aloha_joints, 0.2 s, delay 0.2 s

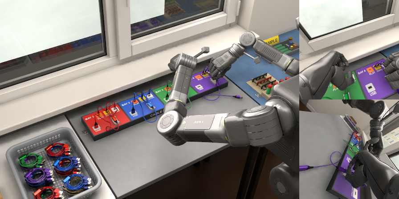R joints 51 20 -33 70 80 -76 -73, 568 -81 57, 17 21 -96, -3 98 21, 0, tips 18 40 107, 19 52 108, 6 43 74, -10 40 66, -22 39 59. L joints 58 23 -53 84 35 -56 55, 639 42 107, 12 -41 -90, -99 1 -14, 6, tips 17 -32 106, 18 -63 108, 6 -44 74, -10 -40 66, -21 -39 60. Torso joints 243. Base. Camera -456 890 1160, 64 -39 -67, -52 -86 0
[1.016, 0.400, -0.927, 1.459, 0.616, -0.976, 0.953, 0.06, 0.017, -0.032, 0.106, 0.018, -0.063, 0.108, 0.006, -0.044, 0.074, -0.010, -0.040, 0.066, -0.021, -0.039, 0.060, 0.891, 0.350, -0.581, 1.224, 1.397, -1.330, -1.269, 0.00, 0.018, 0.040, 0.107, 0.019, 0.052, 0.108, 0.006, 0.043, 0.074, -0.010, 0.040, 0.066, -0.022, 0.039, 0.059, 0.243, 0.000, 0.000, 0.000]

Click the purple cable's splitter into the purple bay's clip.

[1.016, 0.400, -0.927, 1.458, 0.616, -0.975, 0.953, 0.07, 0.017, -0.032, 0.106, 0.018, -0.063, 0.108, 0.006, -0.044, 0.074, -0.010, -0.040, 0.065, -0.021, -0.039, 0.060, 0.892, 0.342, -0.582, 1.196, 1.397, -1.324, -1.290, 0.00, 0.018, 0.042, 0.105, 0.020, 0.049, 0.106, 0.006, 0.044, 0.070, -0.010, 0.040, 0.062, -0.021, 0.040, 0.056, 0.243, 0.000, 0.000, 0.000]
